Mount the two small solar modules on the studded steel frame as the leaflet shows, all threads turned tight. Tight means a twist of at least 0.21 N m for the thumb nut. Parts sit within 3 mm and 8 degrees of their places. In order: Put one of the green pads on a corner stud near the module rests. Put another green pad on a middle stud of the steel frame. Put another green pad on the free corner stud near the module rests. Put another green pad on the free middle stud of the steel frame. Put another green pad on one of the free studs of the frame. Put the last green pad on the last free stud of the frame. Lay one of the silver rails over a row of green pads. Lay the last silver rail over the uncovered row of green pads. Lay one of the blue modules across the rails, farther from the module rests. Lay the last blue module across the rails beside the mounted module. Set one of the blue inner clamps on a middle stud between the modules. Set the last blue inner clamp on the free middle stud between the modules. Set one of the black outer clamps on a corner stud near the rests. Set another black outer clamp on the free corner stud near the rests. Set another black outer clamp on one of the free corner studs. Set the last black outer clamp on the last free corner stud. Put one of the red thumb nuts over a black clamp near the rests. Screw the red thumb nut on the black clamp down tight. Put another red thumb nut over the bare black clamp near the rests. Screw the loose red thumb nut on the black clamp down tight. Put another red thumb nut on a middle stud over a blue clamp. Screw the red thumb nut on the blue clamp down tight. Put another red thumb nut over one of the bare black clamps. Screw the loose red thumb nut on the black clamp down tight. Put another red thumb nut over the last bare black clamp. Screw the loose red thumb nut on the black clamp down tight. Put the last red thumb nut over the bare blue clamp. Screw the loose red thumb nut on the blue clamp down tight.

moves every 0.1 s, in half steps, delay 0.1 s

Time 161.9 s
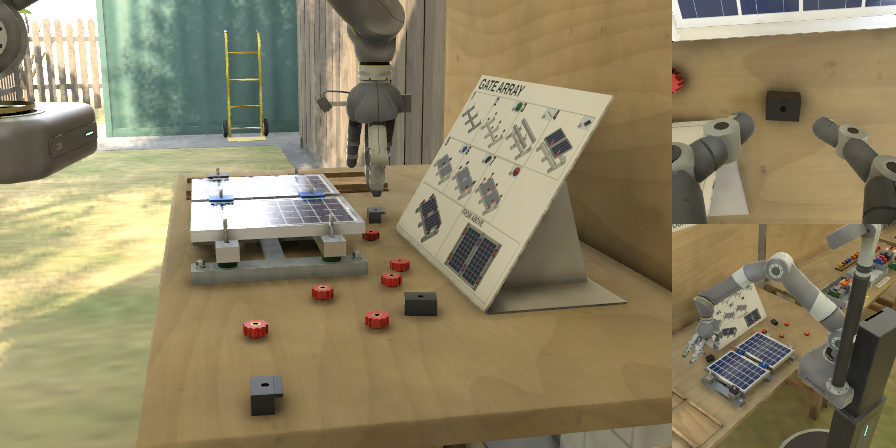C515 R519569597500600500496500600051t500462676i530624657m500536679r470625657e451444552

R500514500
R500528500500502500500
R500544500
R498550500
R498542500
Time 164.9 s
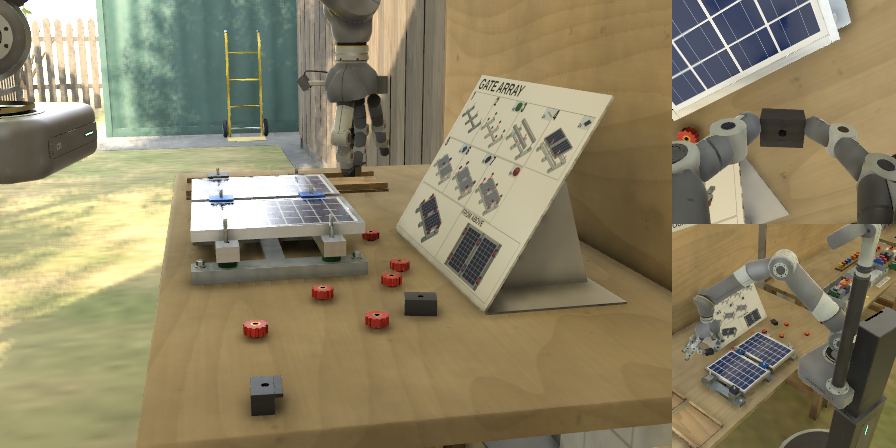C515 R507559606500600501543499591036t500468676i530611668m500528678r470611668e442437557

R423472556500588500500
R427486554500588500500
R428496552500586502500
R443502542500568502500
R463504528500544500500
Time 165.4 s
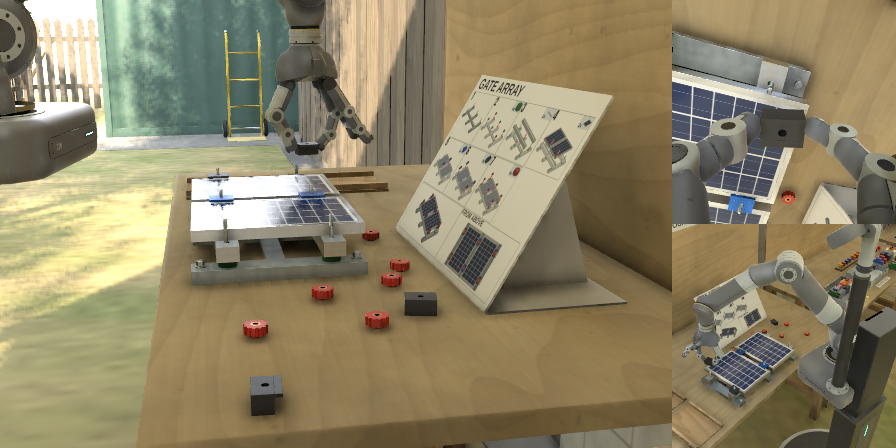C515 R486554620500600500595500530036t500468676i530611668m500528678r470611668e425430567

R481502512500522500500
hold
R500500500
hold
R500500500500500500500
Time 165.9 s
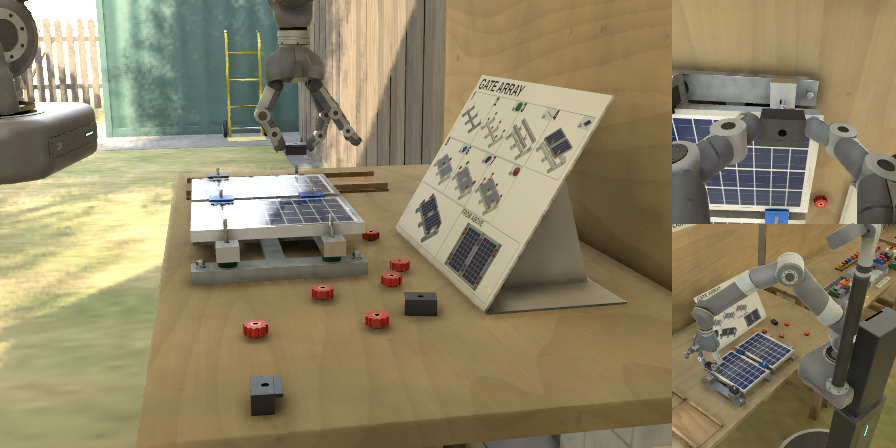C515 R483554623500600500599500515036t500468676i530611668m500528678r470611668e421429569

R502508500
R502522498500502500500
R500528498
R500528500
R500526500
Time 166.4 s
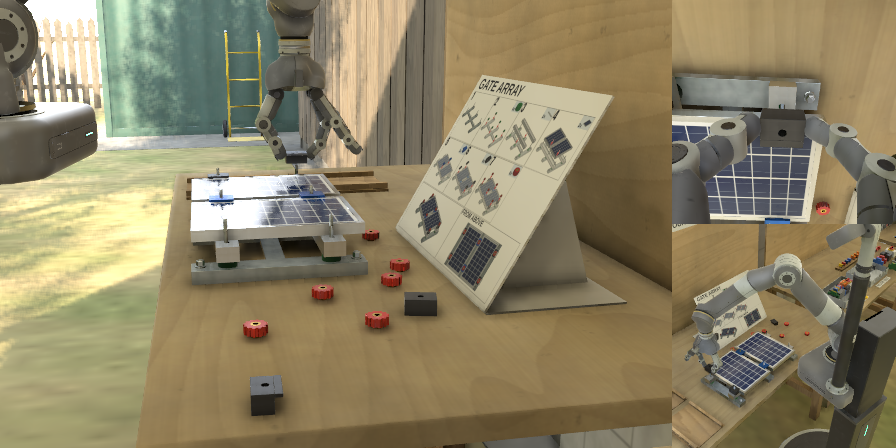C515 R483559623500600500599500514036t500468676i530611668m500528678r470611668e422431571

R500528500
R500530500
R500526500
R500516500
hold
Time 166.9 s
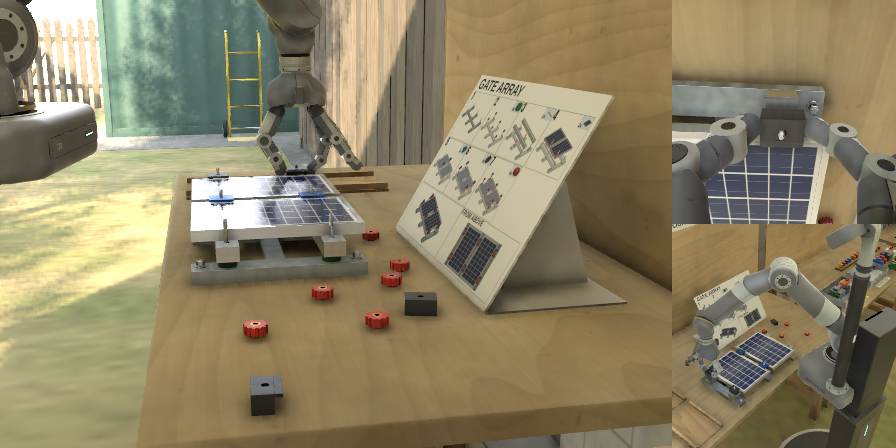C515 R483567623500600500599500514036t500468676i530611668m500528678r470611668e425434573

R498500500
hold
Rm500496499r500505496
Rt500501500m500498500r500503498
Rt500499500m500501500r500501500
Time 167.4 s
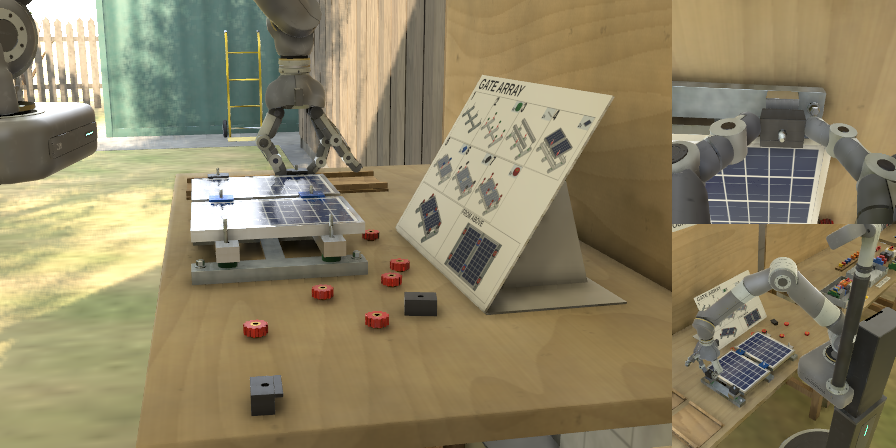C515 R483567623500600500599500514036t500468676i530611668m500528678r470611668e425435573

Rt500498500m500502500
Rt500497500m500503500
Rt500496500m500504500
Rt500495500i500505497m500507500r500505497
Ri500509493r500509493
